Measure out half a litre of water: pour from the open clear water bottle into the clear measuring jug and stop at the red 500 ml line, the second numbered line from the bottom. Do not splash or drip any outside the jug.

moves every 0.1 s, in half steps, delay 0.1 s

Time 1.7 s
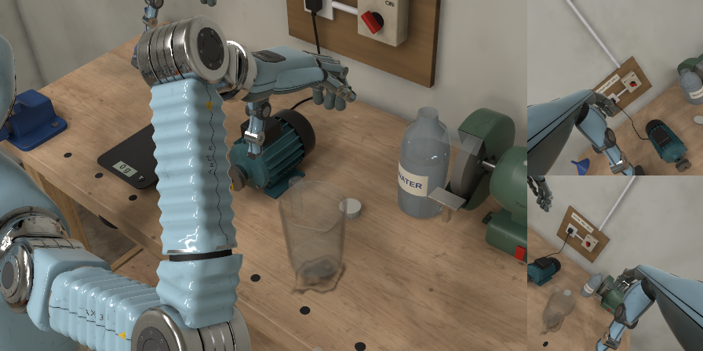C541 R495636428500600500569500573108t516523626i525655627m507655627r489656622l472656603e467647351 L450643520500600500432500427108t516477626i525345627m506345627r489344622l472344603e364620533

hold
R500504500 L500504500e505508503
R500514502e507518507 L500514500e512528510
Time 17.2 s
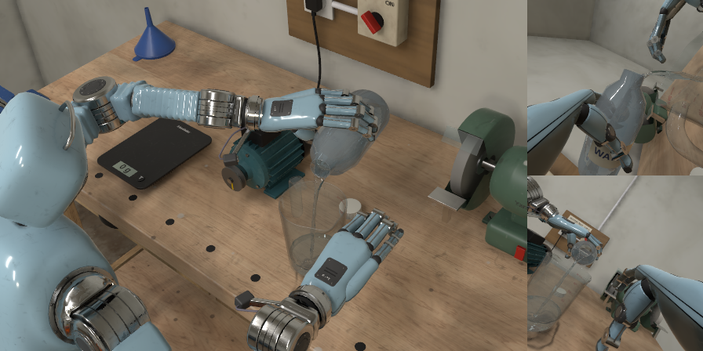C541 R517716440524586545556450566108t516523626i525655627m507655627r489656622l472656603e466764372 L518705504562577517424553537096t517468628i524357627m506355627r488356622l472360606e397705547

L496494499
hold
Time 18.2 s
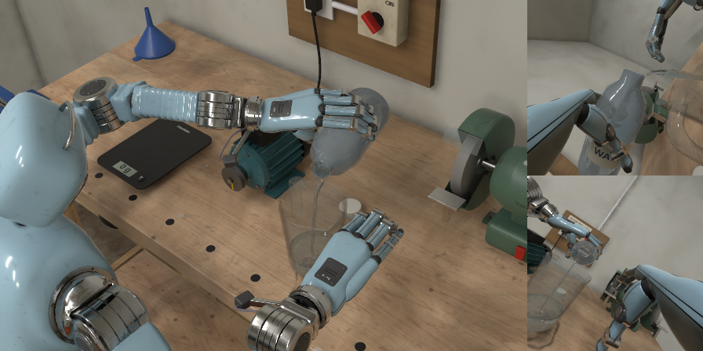C541 R517716440524586545556450566108t516523626i525655627m507655627r489656622l472656603e466764372 L518705504563575519424553538096t517468628i524357627m506355627r488356622l472360606e397705547

hold
R496498499
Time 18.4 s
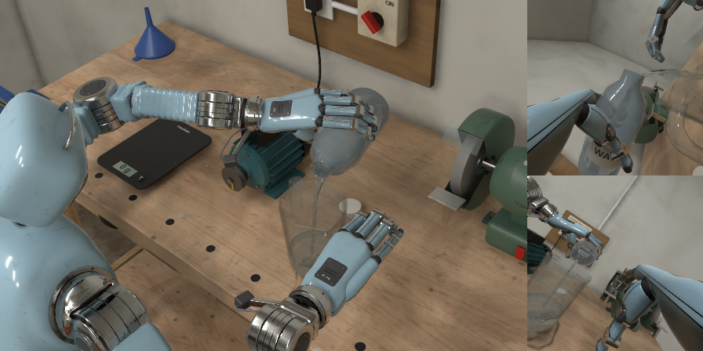C541 R517716440524586545556450566108t516523626i525655627m507655627r489656622l472656603e466764372 L518705504563575519425553538096t517468628i524357627m506355627r488356622l472360606e397705547

hold
R498498498
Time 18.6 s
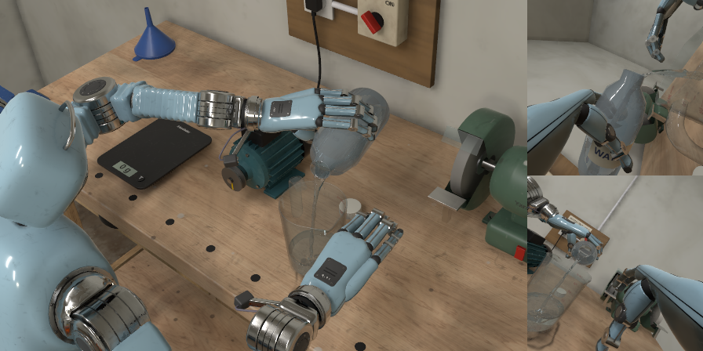C541 R516716440524586545556450566108t516523626i525655627m507655627r489656622l472656603e466764372 L518705504563575519425553538096t517468628i524357627m506355627r488356622l472360606e397705547

hold
hold
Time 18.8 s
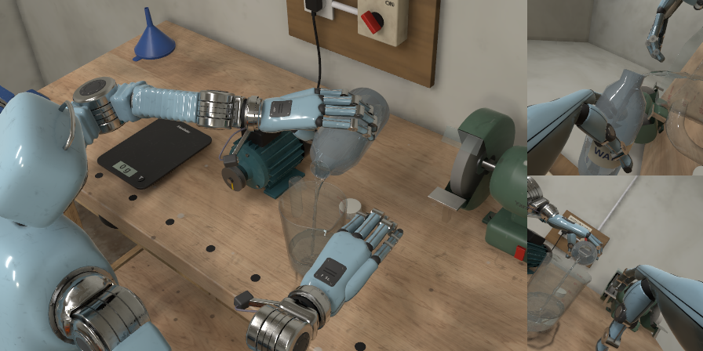C541 R516716440524586545556450566108t516523626i525655627m507655627r489656622l472656603e466764372 L518705504563575519425553538096t517468628i524357627m506355627r488356622l472360606e397705547

hold
hold
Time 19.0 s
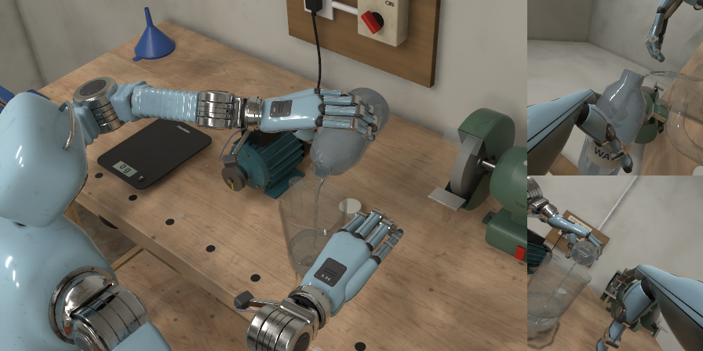C541 R516716440524586545556450566108t516523626i525655627m507655627r489656622l472656603e466764372 L518705504563575519425553538096t517468628i524357627m506355627r488356622l472360606e397705547

L498492498502500498500
hold
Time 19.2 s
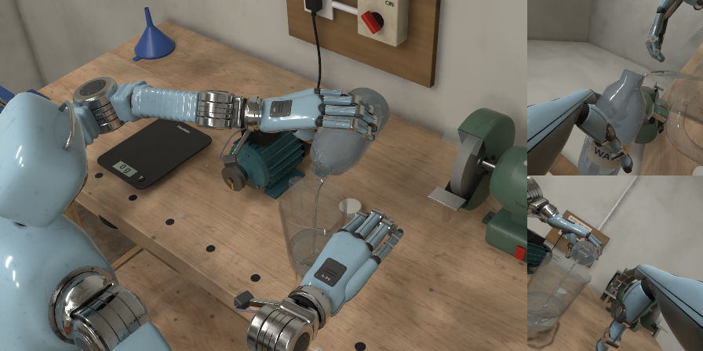C541 R516716440524586545556450566108t516523626i525655627m507655627r489656622l472656603e466764372 L518705504563575520425553538096t517468628i524357627m506355627r488356622l472360606e397705547

L496494499504500499500
hold
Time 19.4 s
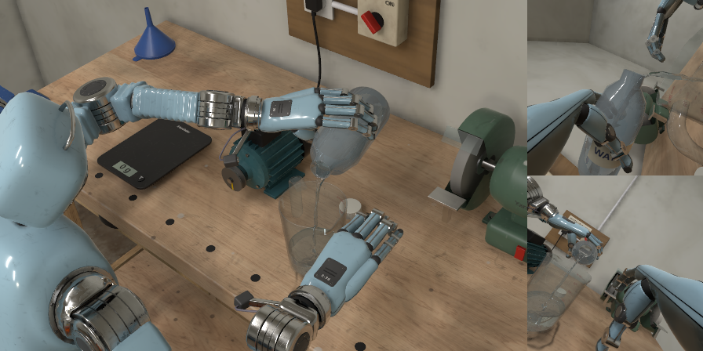C541 R516716440524586545556450566108t516523626i525655627m507655627r489656622l472656603e466764372 L518705504563575520425554538096t517468628i524357627m506355627r488356622l472360606e397705547

hold
L498494498502500498500
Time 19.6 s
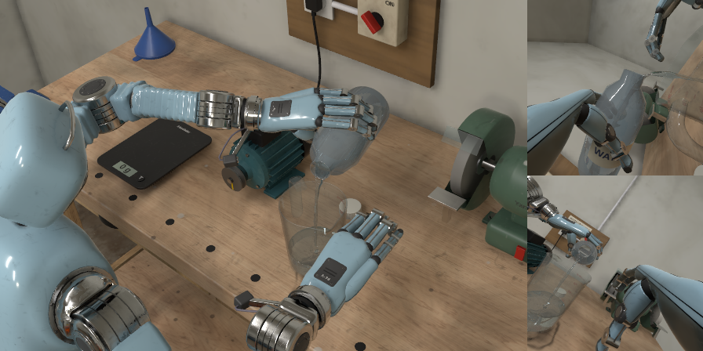C541 R516716440524586545556450566108t516523626i525655627m507655627r489656622l472656603e466764372 L518705504563575521425553539096t517468628i524357627m506355627r488356622l472360606e397705547

hold
hold
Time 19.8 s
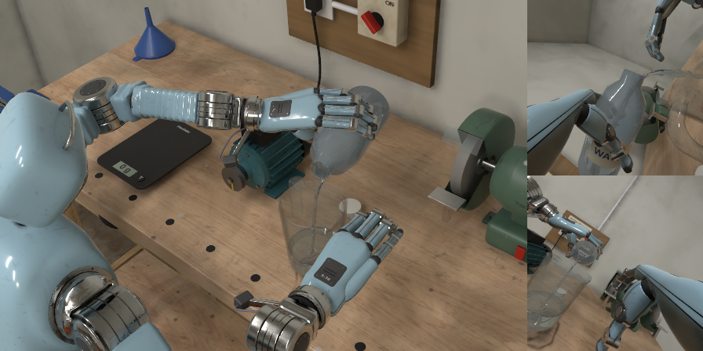C541 R516716440524586545556450566108t516523626i525655627m507655627r489656622l472656603e466764372 L518704504564574521425553539096t517468628i524357627m506355627r488356622l472360606e397705547

L495494497502500500500
hold
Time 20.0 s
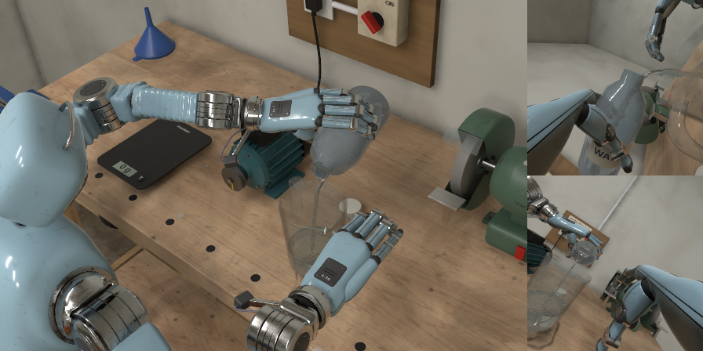C541 R516716440524586545556450566108t516523626i525655627m507655627r489656622l472656603e466764372 L518704504564574521425553539096t517468628i524357627m506355627r488356622l472360606e397705547

L498494498502500498500
L498494500502500498500
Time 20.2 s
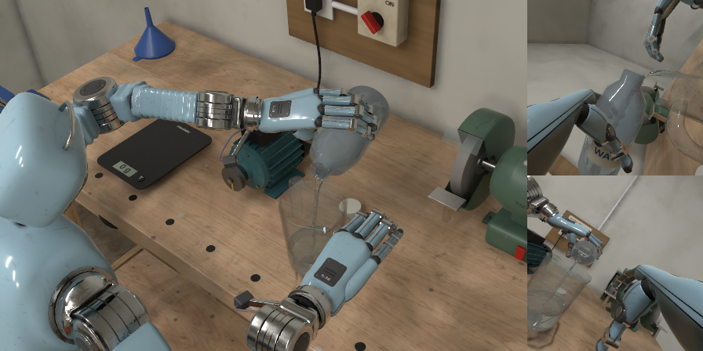C541 R516716440524586545556450566108t516523626i525655627m507655627r489656622l472656603e466764372 L518704504564574522425553539096t517468628i524357627m506355627r488356622l472360606e397705547

R498498500
L496494499504500499500
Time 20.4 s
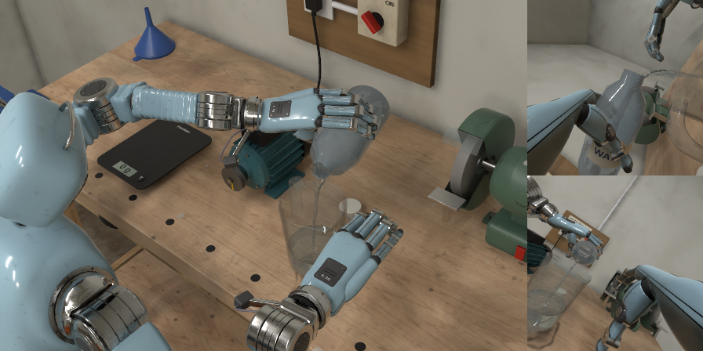C541 R516716440524586545556450566108t516523626i525655627m507655627r489656622l472656603e466764372 L518704504564573522425554540096t517468628i524357627m506355627r488356622l472360606e397705547

hold
hold
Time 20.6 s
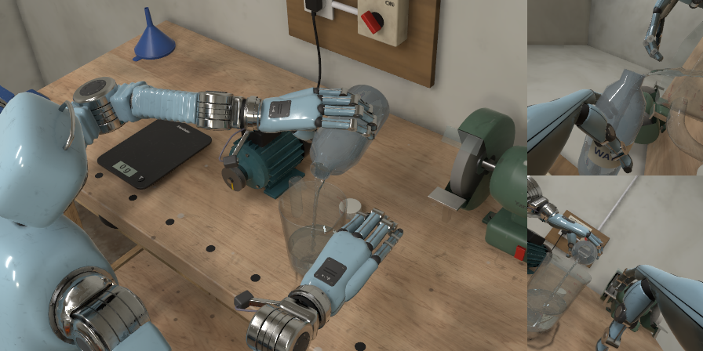C541 R516716440524586545556450566108t516523626i525655627m507655627r489656622l472656603e466764372 L518704504564573523425553540096t517468628i524357627m506355627r488356622l472360606e397705547

L498494498502500498500
hold
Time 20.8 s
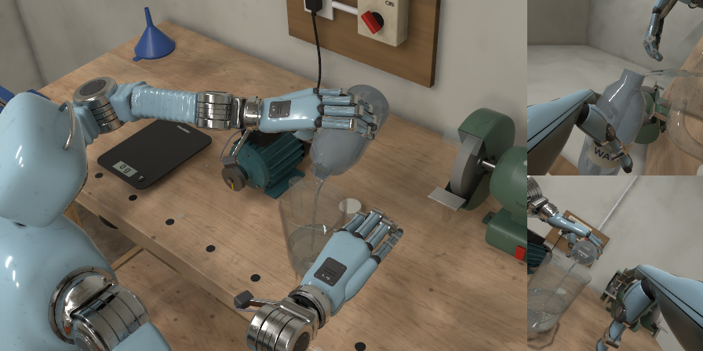C541 R516716440524586545556450566108t516523626i525655627m507655627r489656622l472656603e466764372 L518704504564573523426553540096t517468628i524357627m506355627r488356622l472360606e397705547

hold
L496494499502500500500
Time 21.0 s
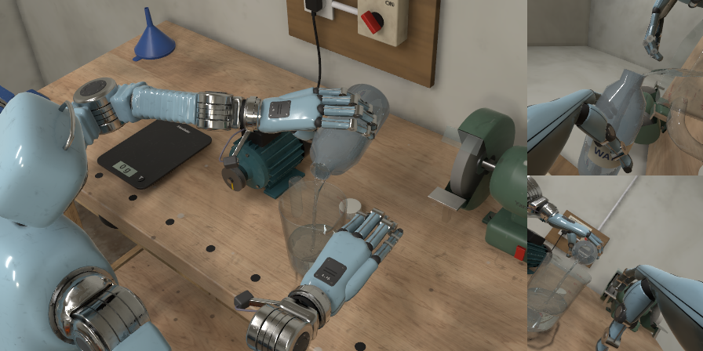C541 R516716440524586545556450566108t516523626i525655627m507655627r489656622l472656603e466764372 L518704504565572523426553541096t517468628i524357627m506355627r488356622l472360606e397705547

hold
L498494498502500498500
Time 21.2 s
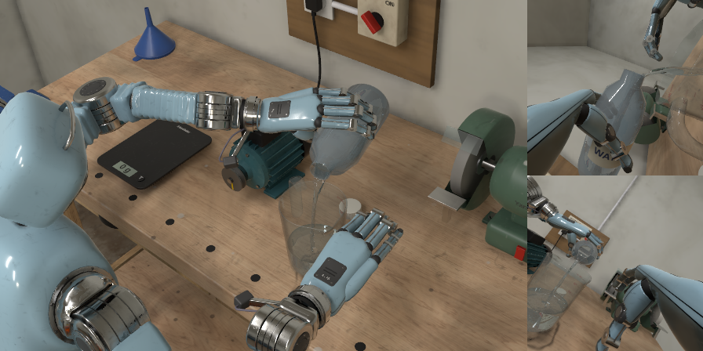C541 R516716440524586545556450566108t516523626i525655627m507655627r489656622l472656603e466764372 L518704504565572524426553541096t517468628i524357627m506355627r488356622l472360606e397705547

hold
L498496498502500500500
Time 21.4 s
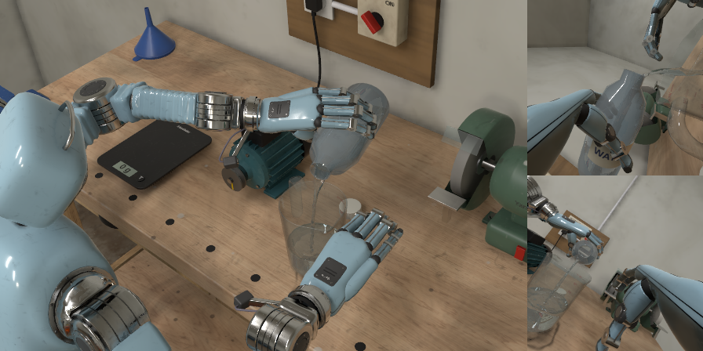C541 R516716440524586545556450566108t516523626i525655627m507655627r489656622l472656603e466764372 L518704504565572524426554541096t517468628i524357627m506355627r488356622l472360606e397705547

hold
L496494499502500500500
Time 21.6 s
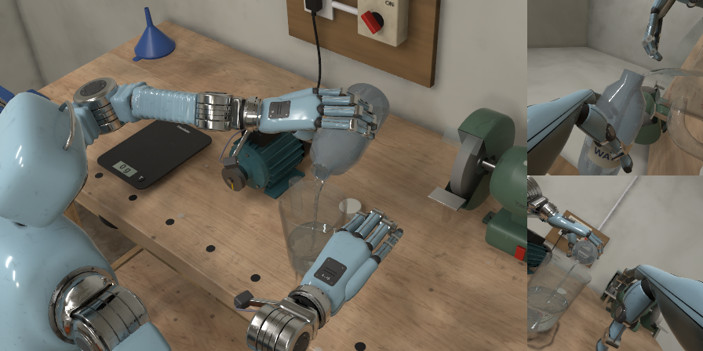C541 R516716440524586545556450566108t516523626i525655627m507655627r489656622l472656603e466764372 L518704504565572524426553541096t517468628i524357627m506355627r488356622l472360606e397705547

L496494499502500498500
L498494498502500498500
